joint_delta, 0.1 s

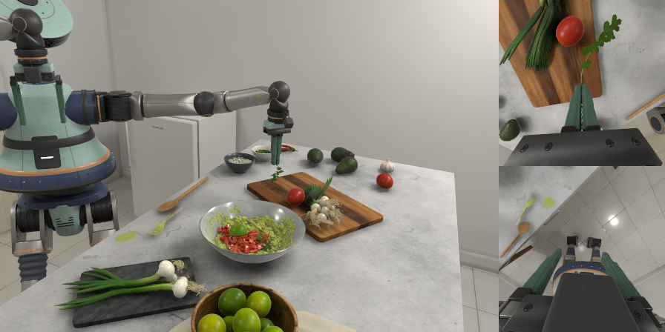R joints 137 2 -96 75 -43 98 -106, 345 43 312, 0 0 -100, 0 -100 0, 80. L joints 93 78 -70 43 -108 107 -32, 333 700 128, -1 1 -100, 10 -99 -1, 1. Torso joints 343. Camera 1399 223 575, -87 32 -37, 33 94 3

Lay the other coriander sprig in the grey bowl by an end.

L488500504525516494561499
